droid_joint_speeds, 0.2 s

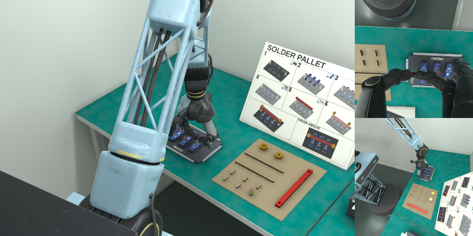R joints -1 38 17 112 -19 33 -46, 647 152 79, -1 0 -100, 23 97 0, 7, tips 0 -17 159, 30 100 173, 0 13 160, -30 102 173. Torso joints 496. Camera -319 -404 1022, 67 43 -61, 50 -86 -6

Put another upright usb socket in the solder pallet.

[-0.37, 0.24, 0.00, -0.49, 0.03, 0.26, 0.26, 1.00, 0.000, 0.000, 0.000, 0.000, 0.000, 0.000, 0.000, 0.000, 0.000, 0.000, 0.000, 0.000, 0.000]
